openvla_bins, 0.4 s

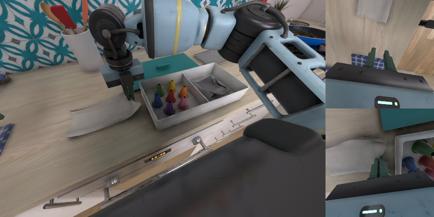R -120 -46 398, -3 64 77, 89 -34 32, 3. L -366 29 228, -1 63 78, 40 72 -57, 24. Base. Head -24 52. Camera 1234, 0 -62 -78

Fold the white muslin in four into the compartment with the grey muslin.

134 80 74 120 115 138 0 128 128 128 128 128 128 56 128 128 128 128 128
